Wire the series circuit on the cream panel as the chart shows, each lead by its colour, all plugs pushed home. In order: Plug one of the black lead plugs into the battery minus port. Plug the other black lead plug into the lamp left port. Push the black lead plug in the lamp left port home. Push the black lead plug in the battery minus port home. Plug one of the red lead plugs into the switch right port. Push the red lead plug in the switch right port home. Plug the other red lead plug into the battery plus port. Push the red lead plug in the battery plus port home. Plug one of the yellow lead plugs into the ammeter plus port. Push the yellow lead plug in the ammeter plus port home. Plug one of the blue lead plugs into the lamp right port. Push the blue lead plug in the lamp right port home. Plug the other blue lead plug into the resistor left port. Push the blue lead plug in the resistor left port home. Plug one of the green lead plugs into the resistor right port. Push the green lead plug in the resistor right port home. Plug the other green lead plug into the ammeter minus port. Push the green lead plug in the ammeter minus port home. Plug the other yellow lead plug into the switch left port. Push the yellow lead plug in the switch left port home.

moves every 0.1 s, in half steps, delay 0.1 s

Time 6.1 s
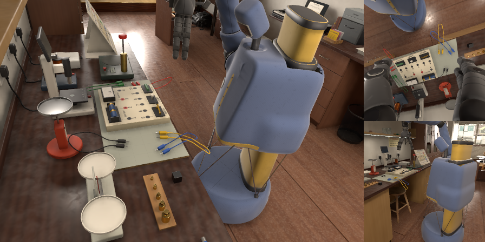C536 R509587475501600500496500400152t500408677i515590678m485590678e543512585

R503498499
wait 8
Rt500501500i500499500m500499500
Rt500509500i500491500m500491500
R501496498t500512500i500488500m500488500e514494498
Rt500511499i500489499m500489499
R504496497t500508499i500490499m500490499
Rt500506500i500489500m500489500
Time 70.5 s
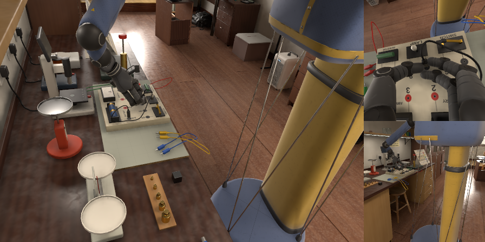C536 R473656488553580529518523404000t500488659i515515662m485502657e469511533

hold
R501502498
R501502498
R502502499
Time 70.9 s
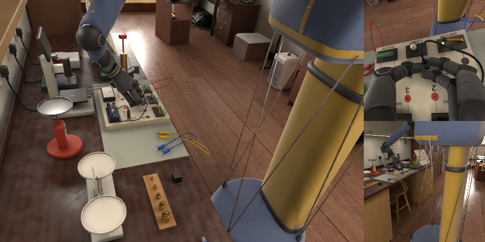C536 R472657488553580529518523404000t500488659i515515662m485502657e469512532

R502502499t500510494i500485492m500498499
R500502500t500509495i500486493
R498502501
R498500501t500511493i500485492m500497499
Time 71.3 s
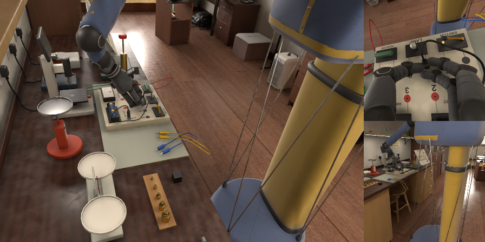C536 R472658488553580529518523404000t500488660i515515662m485501657e469512532

R498502501t500513492i500484491m500496498
R500504500t500514491i500482490m500495497
R502506499t500515489i500481489m500494496
Rt500517488i500479488
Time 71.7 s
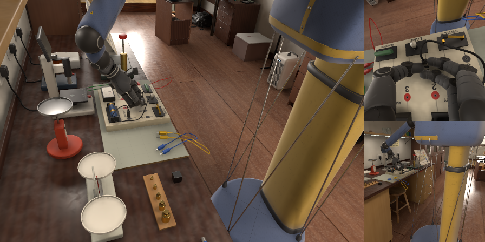C536 R472658488553580529518522404000t500488659i515515662m485500657e469513531

Rm500494496
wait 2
Rt500514490i500482490
Rt500506496i500492496m500498498
Rt500499500i500501500m500501500
Rt500498500i500502500m500502500
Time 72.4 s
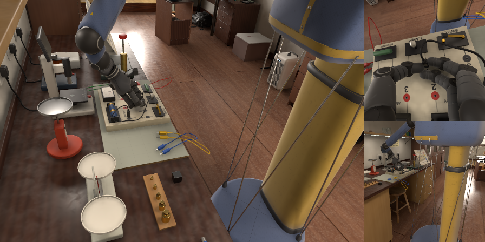C536 R472659488553580529518522404000t500488659i515515662m485500657e469513531

Rt500497500i500504500m500503500
Rt500496500i500504500m500504500
Rt500493500i500506499m500514502
Rt500495500i500502499m500514503
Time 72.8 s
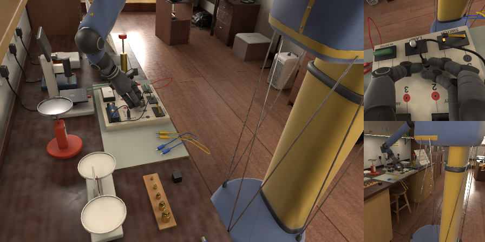C536 R472659488553580529518523404004t500484659i515519662m485504657e469513531

Rt500497499i500499498
Rm500507502
R504498499499500502500m500506501
R506492498487494514500m500506502
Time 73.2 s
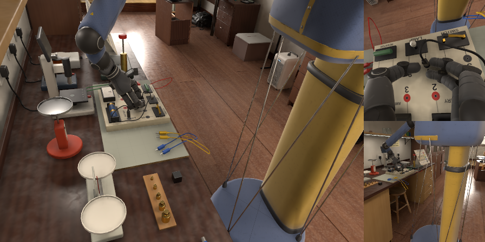C536 R472659489552580528518522404014t500480658i515519660m485515659e469513532

R505482496473486530500m500506502
R507476496464482543500m500503501
R509476495463480548500m500499500e525450634
R509476493466478549500
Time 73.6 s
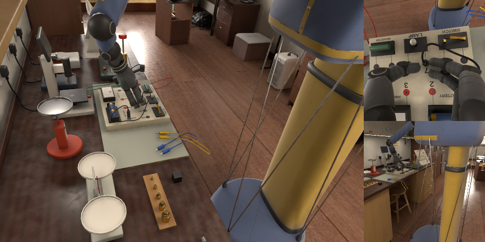C536 R472657488530594517524509403017t500480658i515519660m485521660e472503556

R506476492468478550500m500498500
R507482494477484537500
R505490496488494518500m500499500
R501496498
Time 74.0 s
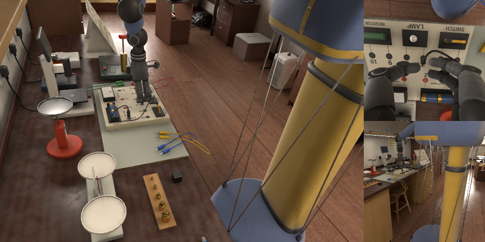C536 R472653487501600501536501407016t500480658i515519660m485519660e477500572

hold
hold
hold
hold
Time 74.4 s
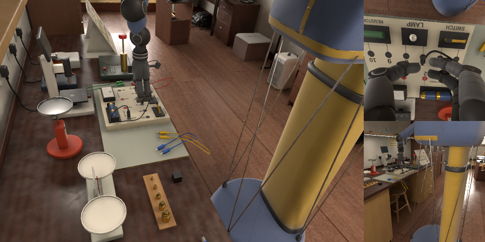C536 R471653487500600500536500407016t500480658i515519660m485518660e478500573

R504496501
hold
hold
R498500501500518500500
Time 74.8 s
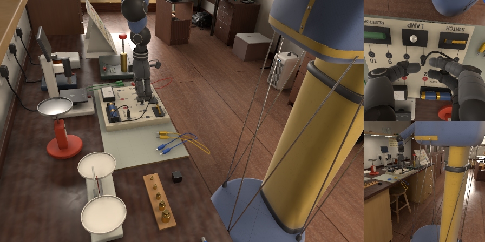C536 R472653487500600500536500407016t500480658i515519660m485518660e478500573

R497500503500536500500t500504500i500496500m500496500e506508513
R497500505500528500500t500505500i500495500m500495500
R500498500i500495500m500495500
Rt500504500i500495500m500495500
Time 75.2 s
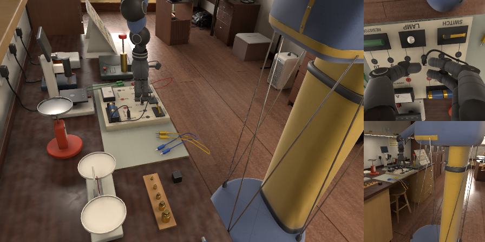C536 R471654488500600500519500402008t500484658i515515660m485515660e478501574

Rt500503500i500495500m500495500
Rt500503500i500495500m500495500
Rt500504500i500495500m500495500
Rt500502498i500498498m500498498
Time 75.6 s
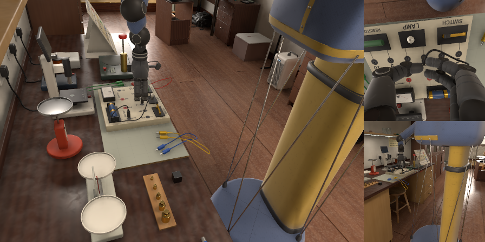C536 R471654488500600500520500402001t500487659i515511661m485509660e478501574

hold
R504500499t500503498i500496498m500498499
R506500498t500504499
R506502498t500504499i500495499m500498500
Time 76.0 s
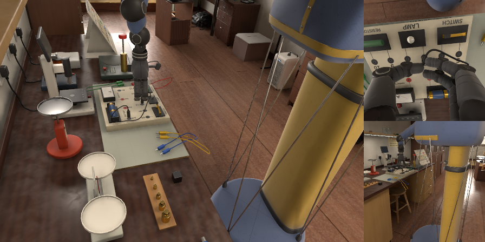C536 R471654488500600500520500402000t500488658i515510660m485507659e478501574

R506506500t500504498m500498499
R504510501t500505498i500494498
R504514499m500498499
R504516499t500506497
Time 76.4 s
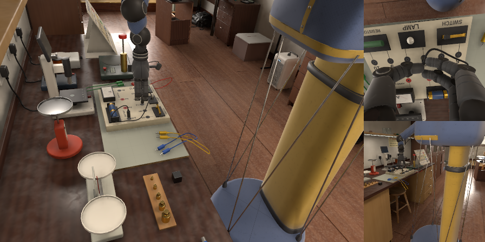C536 R471654488500600500520500402000t500488658i515511660m485505658e478501574

R504518501i500493498
R504518501i500492498m500498499
Rt500506498i500491498
Rt500507498
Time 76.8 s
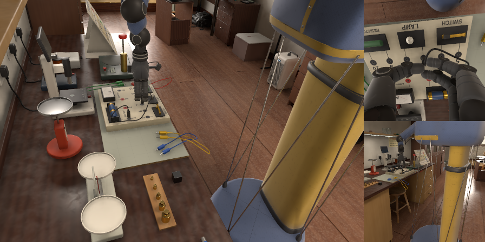C536 R471655487500600500520500402000t500489656i515512659m485503658e478502574

hold
R505516503501502502500
R505518503t500508497i500490497m500498498
hold
R505520503
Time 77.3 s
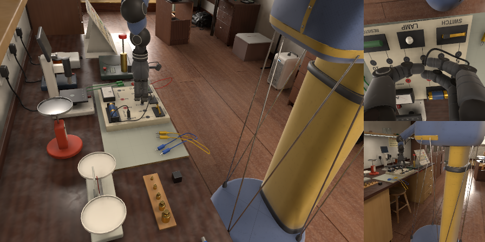C536 R471655488500600500519500402000t500489656i515512658m485503657e478502574

Rt500509497i500488497m500497499
hold
Rt500510496i500487497
hold
Rt500511496m500496498
hold
Rt500511495i500486496
R505518503
